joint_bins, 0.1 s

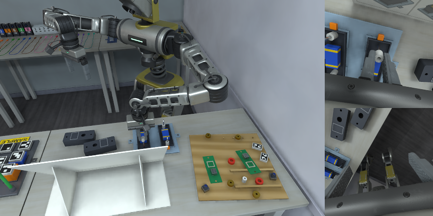R joints 109 33 -88 106 -71 97 -106, 391 -99 310, 0 0 -100, 0 -100 0, 110. L joints 78 59 -96 118 77 -79 107, 370 229 83, 0 0 -100, 71 -70 0, 15. Torso joints 435. Base. Camera 819 700 772, -61 -48 -63, -60 80 -2

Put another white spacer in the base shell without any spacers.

128 128 128 128 128 128 128 255 125 127 127 126 125 130 128 15 128 128 128 128
